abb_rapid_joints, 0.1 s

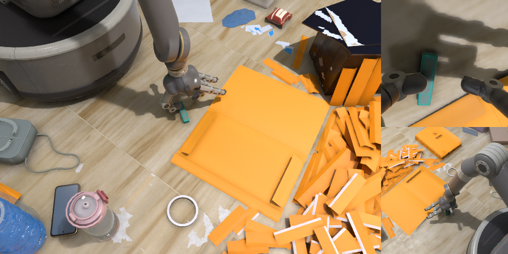R joints -1 51 3 112 18 16 -86, 554 65 30, 7 13 -99, 45 88 14, 41, tips 0 -34 159, 30 124 158, 0 31 160, -30 123 158. Torso joints 69. Camera 942 -400 835, -33 41 -85, 79 62 -1
MoveAbsJ [-1.3,50.8,2.5,112.2,18.5,16.0,-86.0], vmax, fine, tool0;
g_MoveTo 41.2;
Set_thumb [0.0,-33.9,159.1];
Set_index [30.3,123.5,158.1];
Set_middle [0.0,30.6,160.3];
Set_ring [-30.3,123.2,158.4];
Set_torso [69.0];

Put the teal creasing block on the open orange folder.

MoveAbsJ [-5.5,51.9,-3.4,109.4,17.0,20.2,-82.7], vmax, fine, tool0;
g_MoveTo 39.9;
Set_thumb [0.0,-32.7,157.9];
Set_index [30.3,125.2,156.5];
Set_middle [0.0,31.0,159.9];
Set_ring [-30.3,124.7,157.4];
